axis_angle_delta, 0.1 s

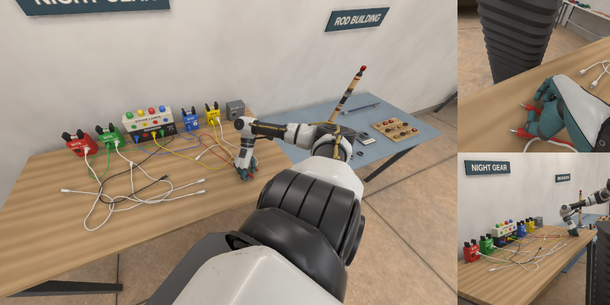R 207 -437 8, -39 -1 -92, -5 100 0, 12, tips 17 28 106, 17 66 108, 6 44 74, -10 40 66, -21 39 60. Base. Head -51 49. Camera 48 -67 627, 40 -51 -76, -78 -62 1

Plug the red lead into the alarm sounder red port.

position: -0.3 0.0 -1.2; rotation: -0.60 -0.64 -0.48 0.1; gripper: 1.2; thumb: 0.0 0.0 0.0; index: 0.0 0.0 0.0; middle: 0.0 0.0 0.0; ring: 0.0 0.0 0.0; little: 0.0 0.0 0.0
base: 0.0 0.0 0.0
